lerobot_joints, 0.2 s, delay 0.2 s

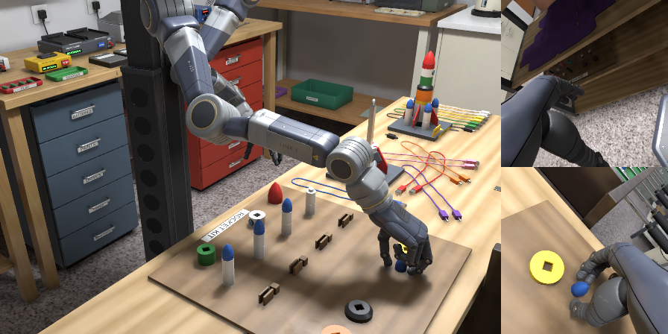R joints 36 56 -43 36 44 -49 -16, 676 -397 823, -1 0 -100, 100 0 -1, 29, tips 16 24 124, 24 69 125, 7 68 126, -10 40 66, -22 39 60. L joints 66 -41 18 94 58 -62 -113, 125 254 650, 0 0 -100, -100 0 0, 96, tips 15 12 123, 21 -106 124, 4 -106 125, -13 -107 122, -28 -104 102. Torso joints 607. Base. Camera 724 -1224 1428, -36 82 -45, 92 39 -1
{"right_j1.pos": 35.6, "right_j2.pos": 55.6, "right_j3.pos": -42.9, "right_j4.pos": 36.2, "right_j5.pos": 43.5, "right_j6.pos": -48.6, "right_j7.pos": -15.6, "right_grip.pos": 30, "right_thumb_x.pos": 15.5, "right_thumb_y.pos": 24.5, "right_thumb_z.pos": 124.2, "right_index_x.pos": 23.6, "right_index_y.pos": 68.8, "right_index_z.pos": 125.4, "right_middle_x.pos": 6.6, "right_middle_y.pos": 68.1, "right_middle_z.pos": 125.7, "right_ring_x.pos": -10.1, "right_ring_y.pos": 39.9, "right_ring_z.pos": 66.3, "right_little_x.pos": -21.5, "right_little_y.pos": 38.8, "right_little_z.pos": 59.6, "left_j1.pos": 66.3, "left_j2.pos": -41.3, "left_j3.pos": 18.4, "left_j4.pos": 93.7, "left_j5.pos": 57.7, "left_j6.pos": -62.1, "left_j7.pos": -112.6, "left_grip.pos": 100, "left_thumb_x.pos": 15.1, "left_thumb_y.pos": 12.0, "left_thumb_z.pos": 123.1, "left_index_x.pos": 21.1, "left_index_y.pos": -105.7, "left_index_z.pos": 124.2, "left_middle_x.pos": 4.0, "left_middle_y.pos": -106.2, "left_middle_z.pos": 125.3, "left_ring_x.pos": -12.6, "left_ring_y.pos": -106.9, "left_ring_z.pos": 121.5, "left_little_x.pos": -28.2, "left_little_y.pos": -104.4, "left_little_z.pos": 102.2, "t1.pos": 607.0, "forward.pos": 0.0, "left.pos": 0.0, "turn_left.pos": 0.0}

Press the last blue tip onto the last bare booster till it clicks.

{"right_j1.pos": 35.6, "right_j2.pos": 55.6, "right_j3.pos": -42.9, "right_j4.pos": 36.1, "right_j5.pos": 43.5, "right_j6.pos": -48.6, "right_j7.pos": -15.7, "right_grip.pos": 1, "right_thumb_x.pos": 15.5, "right_thumb_y.pos": 33.6, "right_thumb_z.pos": 123.8, "right_index_x.pos": 23.9, "right_index_y.pos": 59.1, "right_index_z.pos": 124.4, "right_middle_x.pos": 6.7, "right_middle_y.pos": 57.7, "right_middle_z.pos": 124.8, "right_ring_x.pos": -10.1, "right_ring_y.pos": 39.9, "right_ring_z.pos": 65.3, "right_little_x.pos": -20.9, "right_little_y.pos": 39.4, "right_little_z.pos": 59.6, "left_j1.pos": 66.3, "left_j2.pos": -41.3, "left_j3.pos": 18.4, "left_j4.pos": 93.7, "left_j5.pos": 57.7, "left_j6.pos": -62.1, "left_j7.pos": -112.6, "left_grip.pos": 100, "left_thumb_x.pos": 15.0, "left_thumb_y.pos": 12.0, "left_thumb_z.pos": 123.1, "left_index_x.pos": 21.1, "left_index_y.pos": -105.7, "left_index_z.pos": 124.2, "left_middle_x.pos": 4.0, "left_middle_y.pos": -106.2, "left_middle_z.pos": 125.3, "left_ring_x.pos": -12.6, "left_ring_y.pos": -106.9, "left_ring_z.pos": 121.5, "left_little_x.pos": -28.2, "left_little_y.pos": -104.4, "left_little_z.pos": 102.2, "t1.pos": 607.0, "forward.pos": 0.0, "left.pos": -0.1, "turn_left.pos": 0.0}
